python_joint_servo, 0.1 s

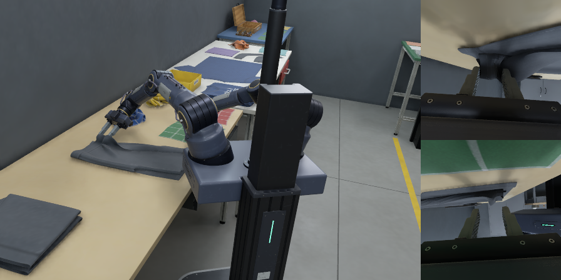R joints -4 98 31 39 -1 93 57, 434 124 854, -77 49 -40, -54 -84 0, 39. L joints 12 84 -28 34 -41 90 -51, 518 503 851, -56 63 -54, -75 -67 0, 38. Torso joints 578. Base. Camera -1191 540 1633, 87 -27 -42, -26 -96 8
right.servo_j([-0.066, 1.707, 0.546, 0.685, -0.015, 1.615, 1.000])
right.gripper.move(0.039)
left.servo_j([0.203, 1.467, -0.492, 0.595, -0.709, 1.562, -0.887])
left.gripper.move(0.038)
torso.move(0.578)
base.move(0.000, 0.000, 0.000)

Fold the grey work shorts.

right.servo_j([-0.073, 1.645, 0.533, 0.749, -0.035, 1.564, 1.014])
left.servo_j([0.179, 1.407, -0.476, 0.665, -0.695, 1.521, -0.865])
